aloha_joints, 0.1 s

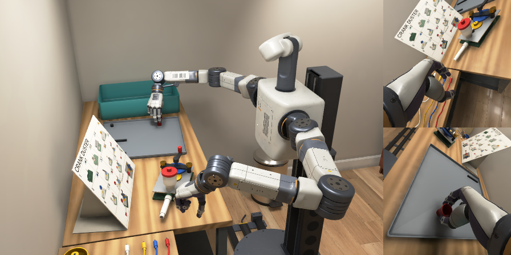R joints 69 73 -68 59 121 -86 -88, 507 -546 43, 0 0 -100, 34 94 0, 28, tips 15 24 125, 24 67 126, 6 68 125, -10 40 66, -21 39 60. L joints 77 80 -67 104 104 -67 -24, 507 364 141, 0 0 -100, -70 72 0, 40, tips 14 -19 125, 24 -74 126, 6 -75 125, -10 -40 66, -22 -39 60. Torso joints 606. Base. Camera 676 1303 926, -16 -88 -45, -98 20 -2
[1.349, 1.390, -1.169, 1.811, 1.821, -1.163, -0.414, 0.42, 0.014, -0.019, 0.125, 0.024, -0.074, 0.126, 0.006, -0.075, 0.125, -0.010, -0.040, 0.066, -0.022, -0.039, 0.060, 1.206, 1.274, -1.195, 1.024, 2.114, -1.494, -1.529, 0.29, 0.015, 0.024, 0.125, 0.024, 0.067, 0.126, 0.006, 0.068, 0.125, -0.010, 0.040, 0.066, -0.021, 0.039, 0.060, 0.606, 0.000, 0.000, 0.000]

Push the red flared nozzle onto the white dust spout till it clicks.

[1.349, 1.390, -1.169, 1.811, 1.822, -1.163, -0.414, 0.42, 0.015, -0.019, 0.125, 0.024, -0.074, 0.126, 0.006, -0.075, 0.125, -0.010, -0.040, 0.066, -0.022, -0.039, 0.060, 1.206, 1.274, -1.195, 1.024, 2.114, -1.494, -1.528, 0.27, 0.015, 0.025, 0.125, 0.023, 0.066, 0.126, 0.006, 0.065, 0.125, -0.010, 0.040, 0.066, -0.021, 0.039, 0.059, 0.606, 0.000, 0.000, 0.000]
